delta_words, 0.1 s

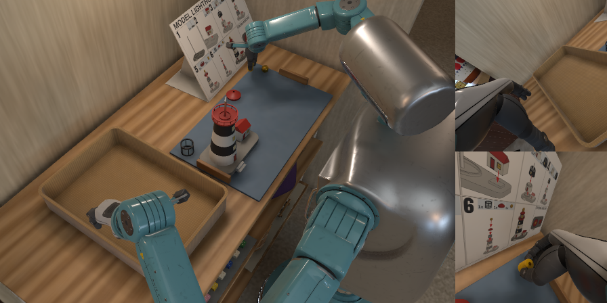R 122 893 1167, 0 100 1, 16 -1 99, 14, tips 15 31 124, 21 62 125, 4 58 125. L -182 728 381, 0 100 0, 84 0 -54, 96, tips 15 12 123, 21 -106 124, 4 -106 125. Base. Camera 975, 3 77 64, 100 -4 0

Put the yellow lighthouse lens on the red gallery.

R left 8 up 33 near 35 ccw 6 close 14t501509498i500494498m500497499 L right 0 B500500500
